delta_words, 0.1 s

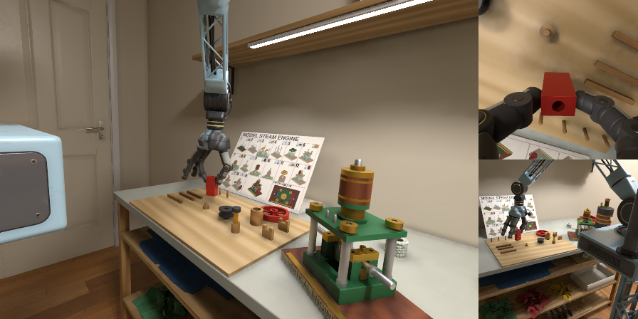R -90 195 830, -3 100 1, -92 -3 40, 29, tips 0 -28 175, 30 99 175, 0 25 177, -30 99 175. Camera 1096, 1 15 99, 100 -5 0

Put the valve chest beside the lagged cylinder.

R right 26 up 19 near 39 cw 2 close 15t500527489i500497501m500460480r500500500
